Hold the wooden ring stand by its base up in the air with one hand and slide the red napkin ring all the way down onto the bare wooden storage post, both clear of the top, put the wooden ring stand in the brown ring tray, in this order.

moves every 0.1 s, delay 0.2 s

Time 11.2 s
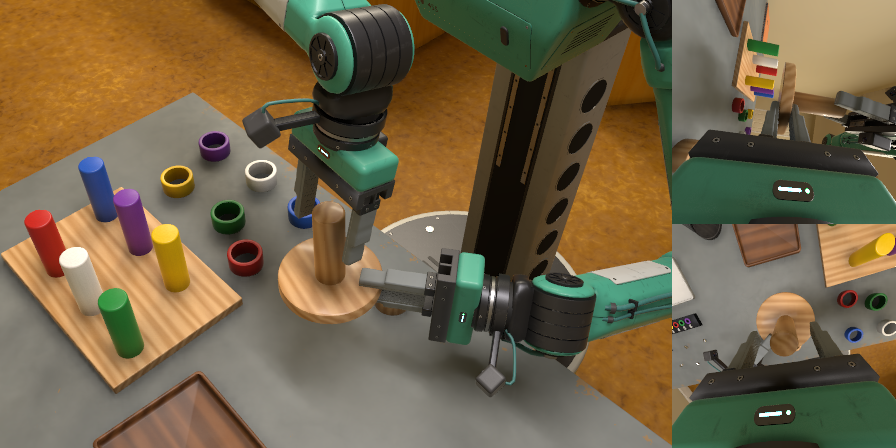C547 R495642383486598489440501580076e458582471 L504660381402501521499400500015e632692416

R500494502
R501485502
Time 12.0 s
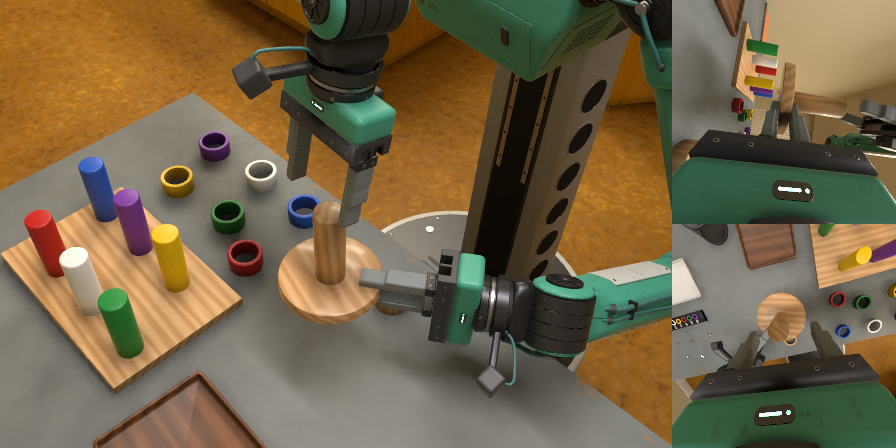C547 R491628388487599490436499577076e453575479 L505660380402501521500400500015e632692416

R470516538504486497500
R474527534504486497500e474517530
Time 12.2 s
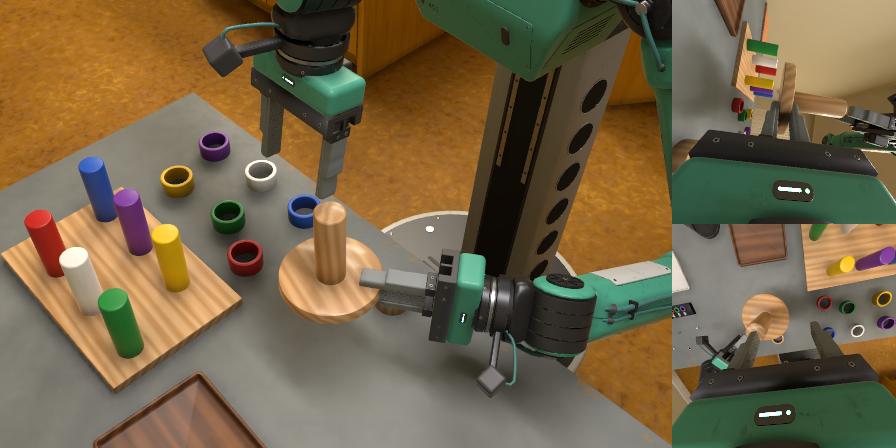C547 R483628397490599491429499570076e445577487 L504660381402501521499400500015e632692416

R478535529504486498500
R481540525504487498500
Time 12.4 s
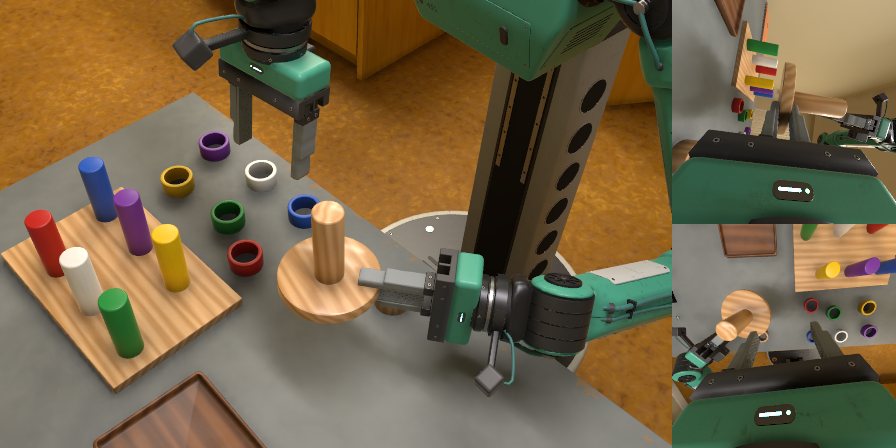C547 R477633405493599492422499562076e439580494 L504660381402501521499400500015e632692416

R484545521504488497500
R486547518504488497500
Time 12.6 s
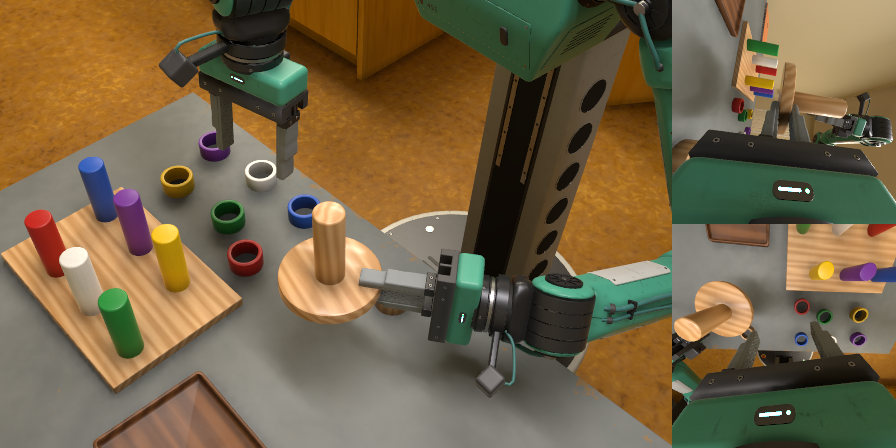C547 R472641411495600495415499553076e435586499 L504660381402501521499400500015e632692416

R489548516503489498500
R492549512501494499500
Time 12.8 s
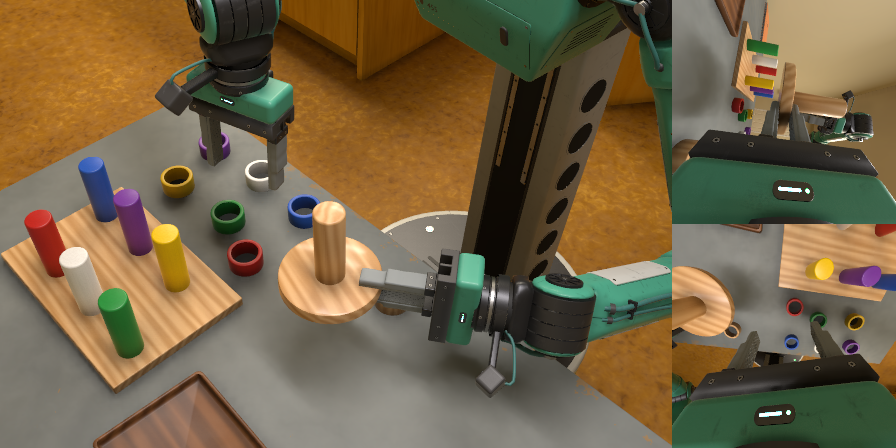C547 R469652415498600497411500545076e432592502 L504660381402501521499400500015e632692416

R495547508501498500500
R497543505
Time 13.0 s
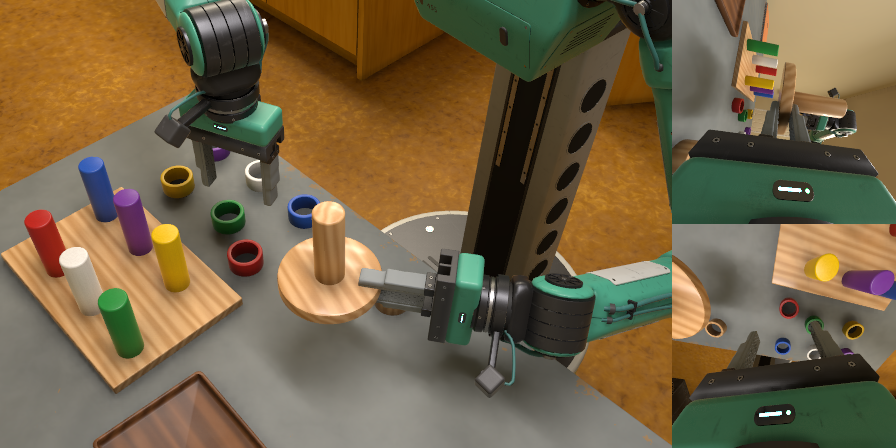C547 R467663418500600499408500538076e431598504 L504660381402501521499400500015e632692416

R499534502
R500523501
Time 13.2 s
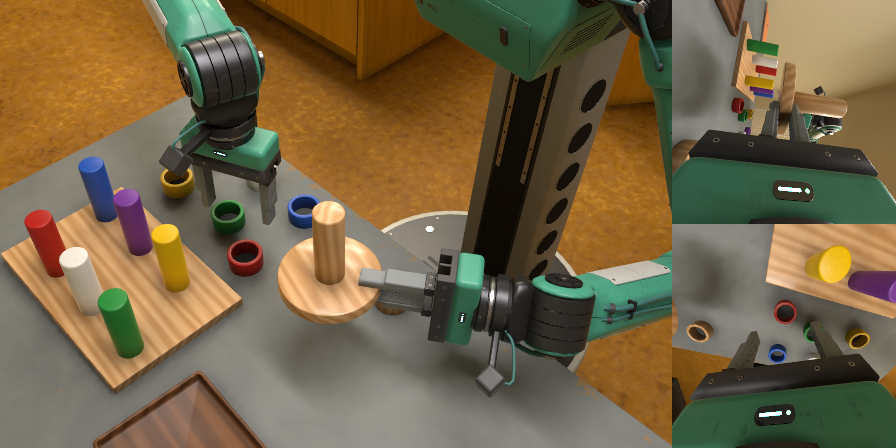C547 R466673419500600500407500537076e431604503 L504660381402501521499400500015e632692416

R500512501
hold
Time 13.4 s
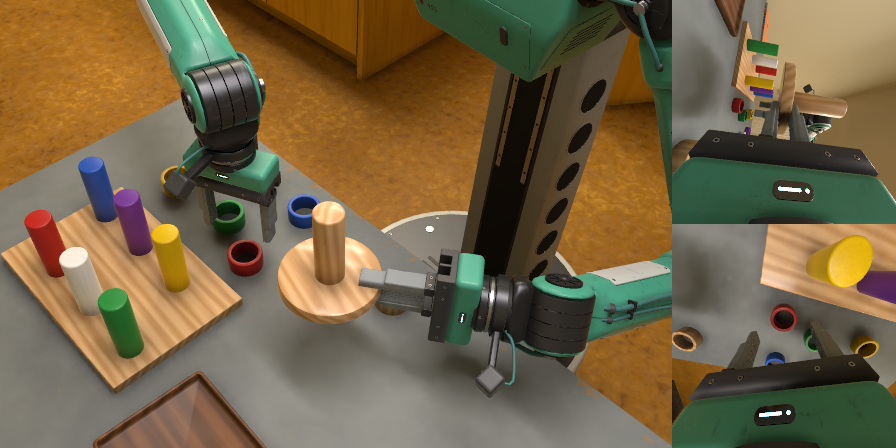C547 R465680419500600500407500538076e431607503 L504661381402501521499400500015e632692416

hold
hold
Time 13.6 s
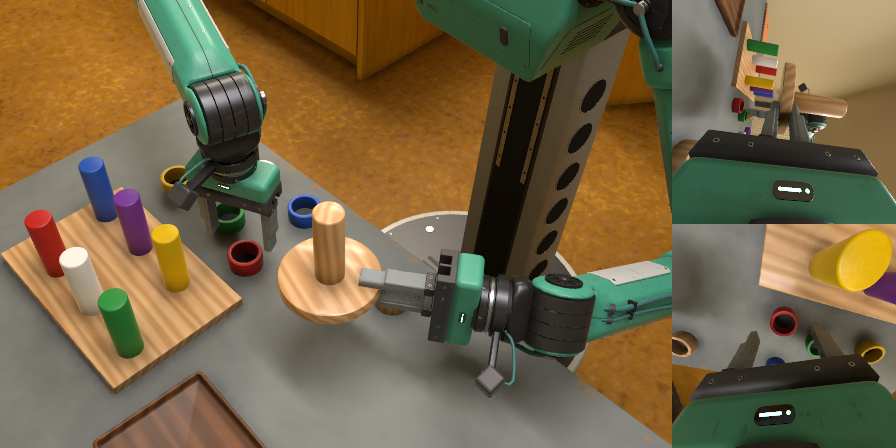C547 R465683419500600500407500538076e431608503 L504660381402501521499400500015e632692416

R500505501499500500500
R501511502
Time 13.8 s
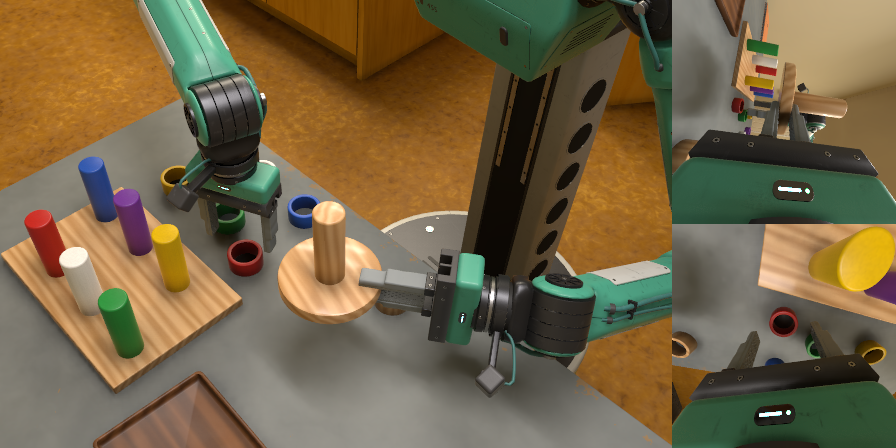C547 R465683419500600500407500538076e431608503 L504660381402501521499400500015e632692416

R501515502e501506499
R500517502
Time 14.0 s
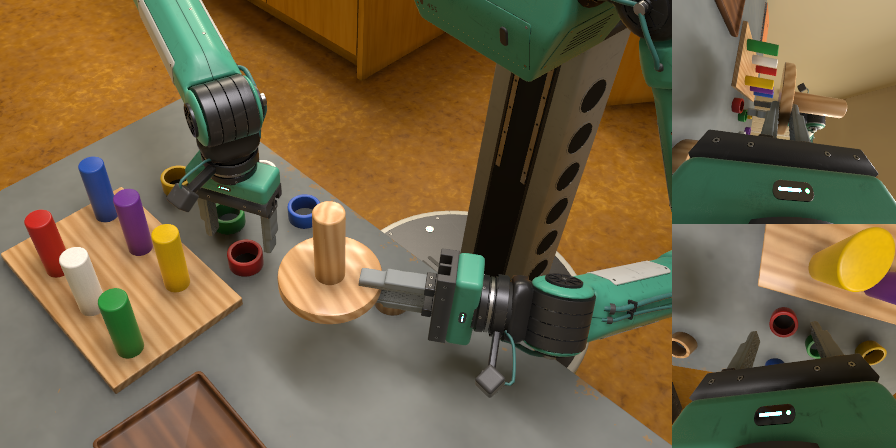C547 R465684419500600500407500538076e431609503 L504660381402501521499400500015e632692416

R500515501
R501510501
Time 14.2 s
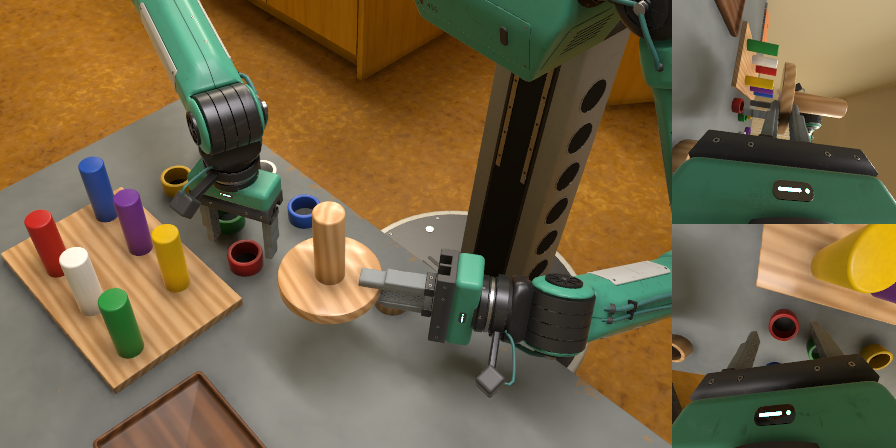C547 R465688419500600499407500538076e431610503 L504660381402501521499400500015e632692416

R501504501499499500500
hold
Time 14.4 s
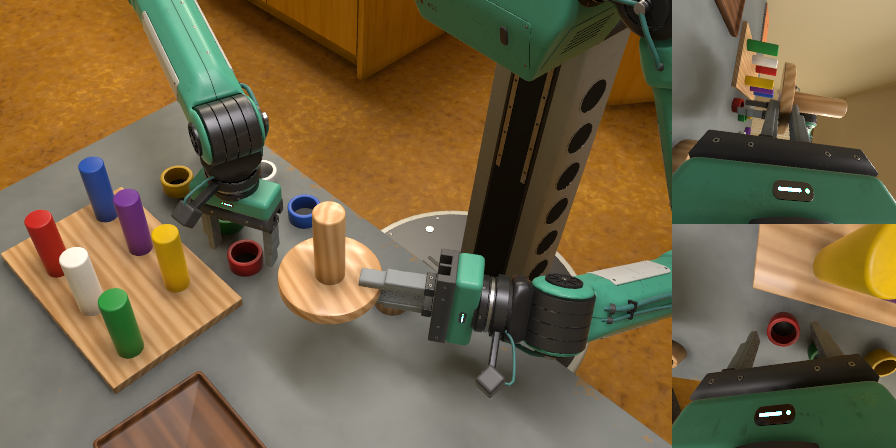C547 R465691419500600500407500538076e432612502 L504661381402501521499400500015e632692416

R500499502
hold
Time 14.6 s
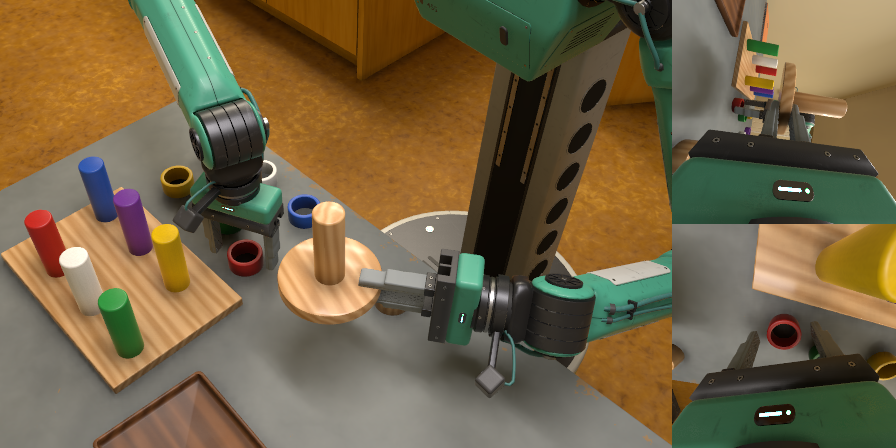C547 R466692419500600499407500537076e432612503 L504661381402501521499400500015e632692416

R500499501500500500460
R500499501500500500460
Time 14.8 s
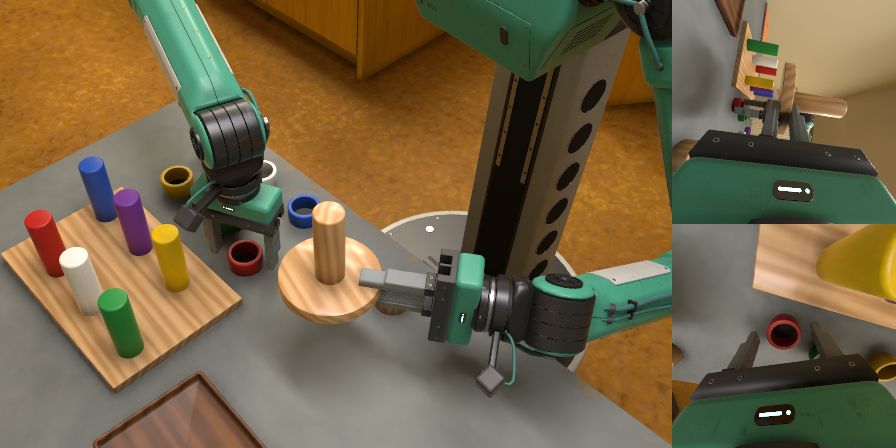C547 R466692419500600499407500537076e431612503 L504660381402501521499400500015e632692416

R501499501500500500460
R501499501500500500460
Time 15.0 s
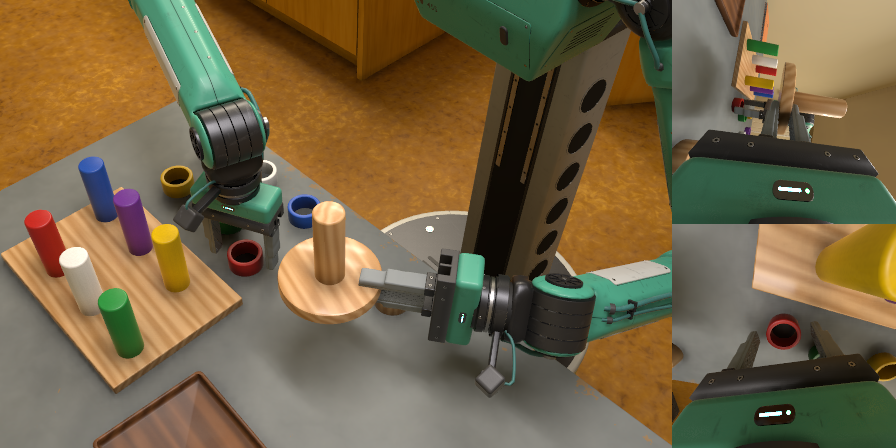C547 R465692419500600499407500537065e431612503 L504661381402501521499400500015e632692416

R500499501500500500490
R500499502500500500490
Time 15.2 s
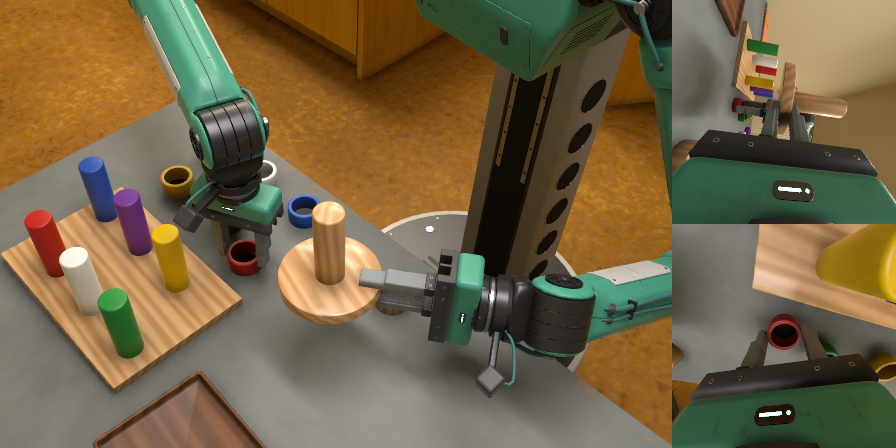C547 R466692419500600499407500537049e432612503 L504661381402501521499400500015e632692416

R500499502500500500490
hold
hold
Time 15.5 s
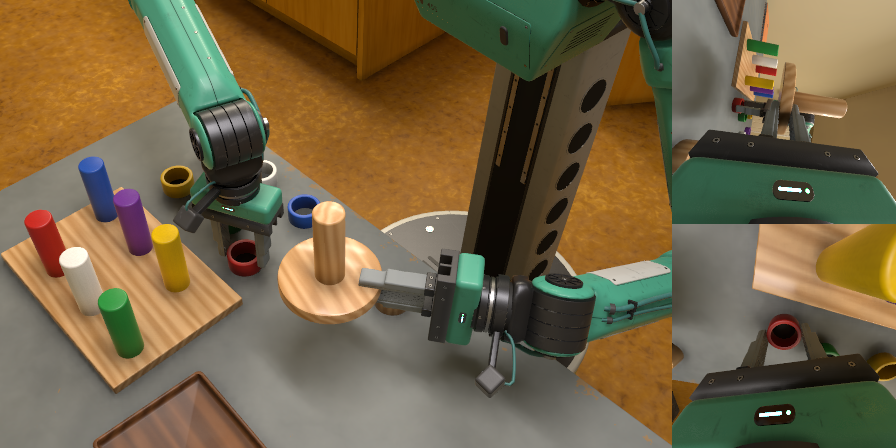C547 R466692419500600499407500537049e432612503 L504660381402501521499400500015e632692416

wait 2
R500489501
R501477501
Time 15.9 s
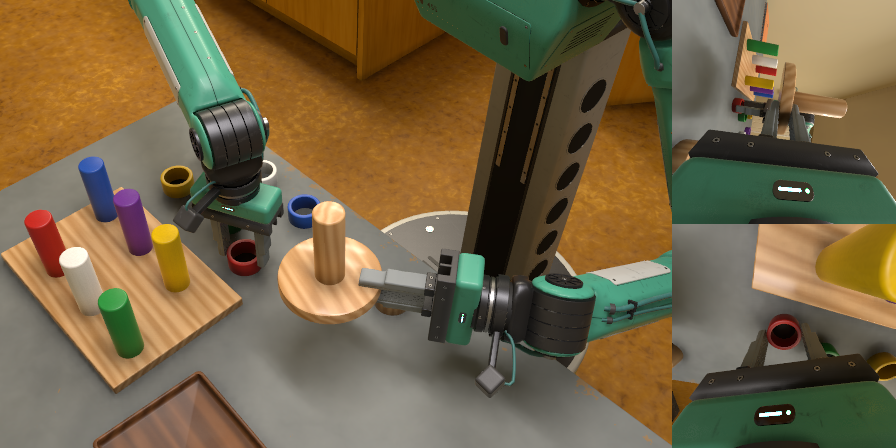C547 R466692419500600499407500537049e432612503 L504660381402501521499400500015e632692416

R501465502500502500500
R500456502500505500500
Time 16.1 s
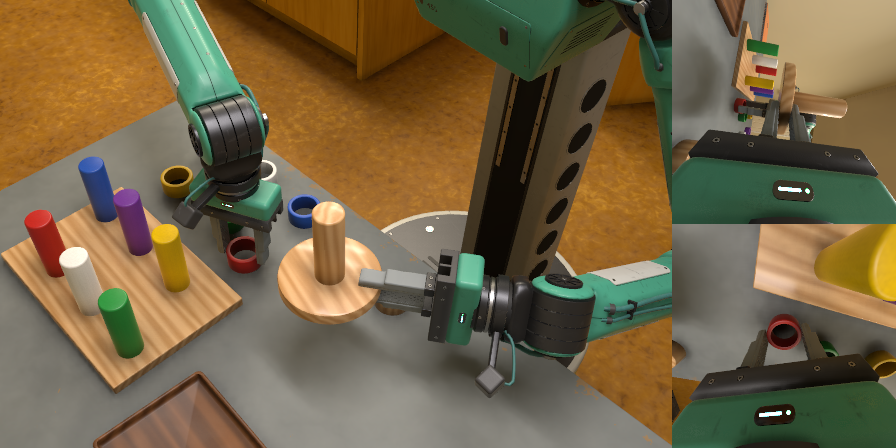C547 R466688419500600499407500537049e431610503 L504661381402501521499400500015e632692416

R500450501500507500500
R502448500500509500500
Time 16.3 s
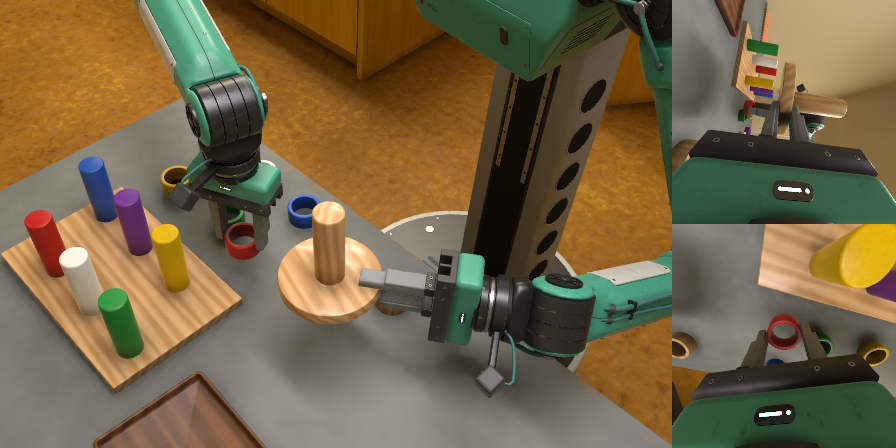C547 R466678419500600499408500540049e430605504 L504660381402501521499400500015e632692416

R505448496500510500500
R509449492500510499500
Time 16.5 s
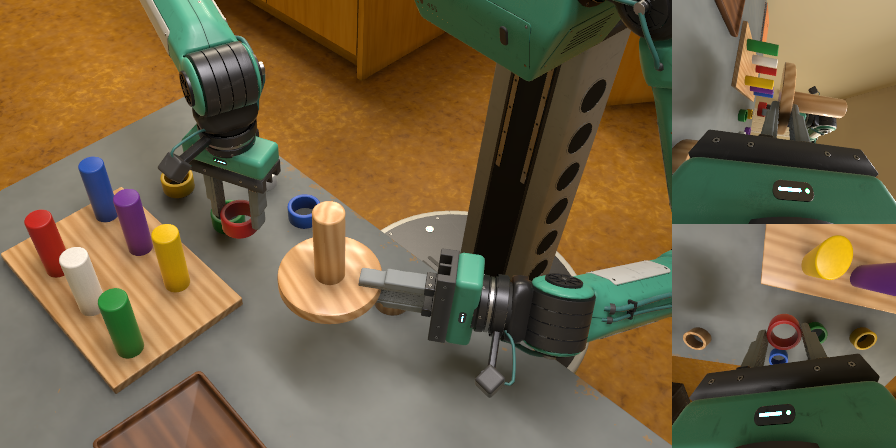C547 R466667419499600499411500546049e430599505 L504660381402501521499400500015e632692416

R512450488500510499500e510472486
R514452485500511500500
